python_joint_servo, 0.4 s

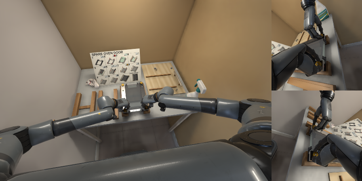R joints 29 59 -70 106 60 -28 -15, 454 -141 49, -1 -1 -100, 41 91 -1, 13, tips 16 31 123, 25 61 125, 6 60 124, -13 40 59. L joints 33 45 -77 102 33 -32 17, 454 26 50, 0 0 -100, -49 87 0, 13, tips 17 -32 123, 25 -62 124, 6 -61 124, -13 -41 59. Torso joints 846. Base. Camera 121 -9 760, 57 -8 -82, -14 -99 0
right.servo_j([0.501, 1.031, -1.227, 1.848, 1.055, -0.490, -0.255])
right.gripper.move(0.013)
right.move_thumb(0.016, 0.031, 0.123)
right.move_index(0.025, 0.061, 0.125)
right.move_middle(0.006, 0.060, 0.124)
right.move_ring(-0.013, 0.040, 0.059)
left.servo_j([0.575, 0.779, -1.352, 1.779, 0.571, -0.557, 0.297])
left.gripper.move(0.013)
left.move_thumb(0.017, -0.032, 0.123)
left.move_index(0.025, -0.062, 0.124)
left.move_middle(0.006, -0.061, 0.124)
left.move_ring(-0.013, -0.041, 0.059)
torso.move(0.846)
base.move(0.000, 0.000, 0.000)

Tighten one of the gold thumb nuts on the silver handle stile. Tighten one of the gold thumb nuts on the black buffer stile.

right.servo_j([0.146, 0.869, -0.942, 1.881, 0.385, -0.641, 0.397])
right.gripper.move(0.000)
right.move_thumb(0.020, 0.051, 0.117)
right.move_index(0.024, 0.051, 0.121)
right.move_middle(0.006, 0.051, 0.121)
right.move_ring(-0.013, 0.041, 0.058)
left.servo_j([0.977, 0.788, -1.649, 1.704, 1.428, -0.417, -0.524])
left.gripper.move(0.000)
left.move_thumb(0.019, -0.049, 0.117)
left.move_index(0.024, -0.054, 0.121)
left.move_middle(0.006, -0.053, 0.121)
left.move_ring(-0.013, -0.042, 0.057)
torso.move(0.845)
base.move(0.000, 0.000, -0.001)
